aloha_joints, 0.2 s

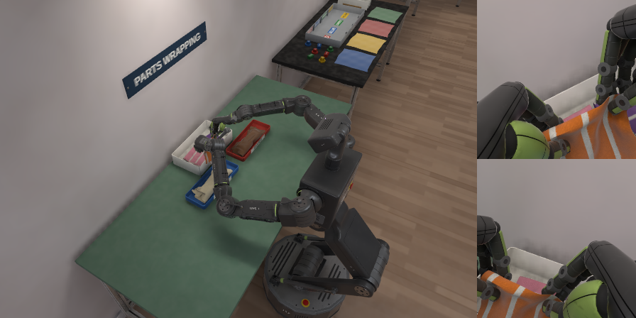R joints 94 31 -93 78 68 -36 62, 675 -56 169, 19 48 -86, 97 6 25, 0, tips 15 36 125, 23 50 126, 4 51 125, -12 47 122, -28 49 110. L joints 72 18 -56 78 40 -64 52, 670 23 150, 21 -33 -92, -97 4 -24, 0, tips 15 -37 125, 22 -52 126, 4 -51 126, -12 -47 122, -27 -49 109. Torso joints 346. Base. Camera -171 995 1407, 38 -57 -73, -84 -54 -1
[1.250, 0.318, -0.971, 1.361, 0.700, -1.123, 0.904, 0.00, 0.015, -0.037, 0.125, 0.022, -0.052, 0.126, 0.004, -0.051, 0.126, -0.012, -0.047, 0.122, -0.027, -0.049, 0.109, 1.645, 0.548, -1.618, 1.366, 1.195, -0.636, 1.089, 0.00, 0.015, 0.036, 0.125, 0.023, 0.050, 0.126, 0.004, 0.051, 0.125, -0.012, 0.047, 0.122, -0.028, 0.049, 0.110, 0.346, 0.000, 0.000, 0.000]

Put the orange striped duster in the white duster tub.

[1.239, 0.305, -0.972, 1.313, 0.692, -1.076, 0.878, 0.00, 0.017, -0.059, 0.117, 0.020, -0.038, 0.120, 0.004, -0.045, 0.123, -0.012, -0.048, 0.122, -0.027, -0.050, 0.109, 1.614, 0.520, -1.615, 1.302, 1.184, -0.593, 1.069, 0.00, 0.017, 0.055, 0.118, 0.020, 0.038, 0.121, 0.004, 0.046, 0.123, -0.012, 0.047, 0.122, -0.027, 0.049, 0.110, 0.346, 0.000, 0.000, 0.000]
